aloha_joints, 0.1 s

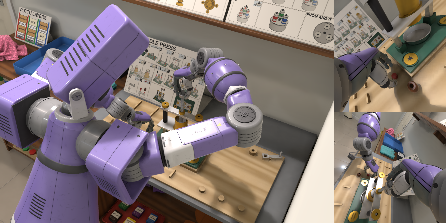R joints 125 50 -94 100 115 -62 -25, 488 -104 310, 0 -1 -100, 29 96 -1, 21, tips 15 28 124, 24 63 125, 6 65 125, -10 40 63. L joints 104 36 -118 118 27 -59 92, 448 57 50, 0 -1 -100, -96 28 0, 45, tips 15 -17 124, 24 -76 125, 6 -77 125, -10 -40 66. Torso joints 473. Base. Camera -414 -585 1100, 65 39 -65, 52 -85 1
[1.817, 0.634, -2.059, 2.053, 0.472, -1.026, 1.600, 0.46, 0.015, -0.017, 0.124, 0.024, -0.076, 0.125, 0.006, -0.077, 0.125, -0.010, -0.040, 0.066, 2.178, 0.864, -1.634, 1.747, 2.006, -1.075, -0.443, 0.22, 0.015, 0.028, 0.124, 0.024, 0.063, 0.125, 0.006, 0.065, 0.125, -0.010, 0.040, 0.063, 0.473, 0.000, 0.000, 0.000]

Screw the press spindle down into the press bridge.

[1.816, 0.634, -2.060, 2.052, 0.472, -1.026, 1.600, 0.46, 0.016, -0.016, 0.124, 0.024, -0.075, 0.125, 0.006, -0.077, 0.126, -0.010, -0.040, 0.066, 2.279, 0.909, -1.733, 1.934, 1.688, -0.965, 0.188, 0.06, 0.017, 0.042, 0.120, 0.023, 0.056, 0.123, 0.006, 0.057, 0.122, -0.010, 0.040, 0.060, 0.472, 0.000, 0.000, 0.000]
